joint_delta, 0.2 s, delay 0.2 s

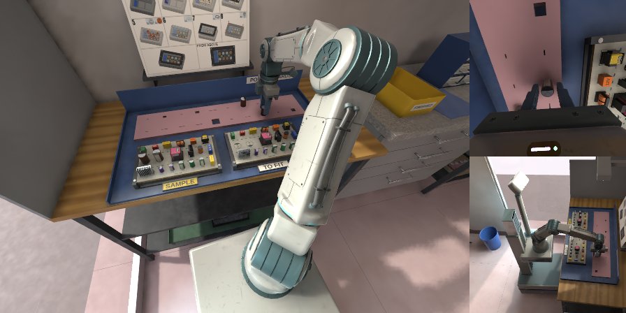R joints 47 31 38 88 -20 68 90, 563 -185 851, 0 1 -100, -100 9 0, 36. Torso joints 315. Base. Head -18 51. Camera -4 127 1321, 60 -19 -78, -31 -95 0

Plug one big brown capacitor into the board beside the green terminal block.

R499500500500500500501464 B500500500 E501500
